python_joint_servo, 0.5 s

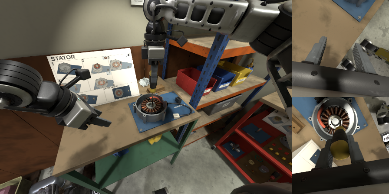R joints 114 33 -96 90 -69 97 -19, 455 -138 226, -1 0 -100, -97 23 1, 28. L joints 115 50 -106 134 -90 55 -151, 360 73 150, 26 -41 -88, -84 -54 0, 54. Torso joints 377. Base. Head -14 40. Camera 122 -21 420, 74 -19 -65, -25 -97 0
right.servo_j([1.988, 0.575, -1.681, 1.578, -1.213, 1.696, -0.337])
right.gripper.move(0.028)
left.servo_j([1.999, 0.864, -1.855, 2.332, -1.573, 0.965, -2.643])
left.gripper.move(0.054)
torso.move(0.377)
base.move(0.000, 0.000, 0.000)
head.move(-0.250, 0.701)

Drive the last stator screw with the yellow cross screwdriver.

right.servo_j([2.004, 0.580, -1.709, 1.581, -1.197, 1.673, 0.045])
right.gripper.move(0.019)
left.servo_j([1.999, 0.864, -1.854, 2.330, -1.572, 0.965, -2.644])
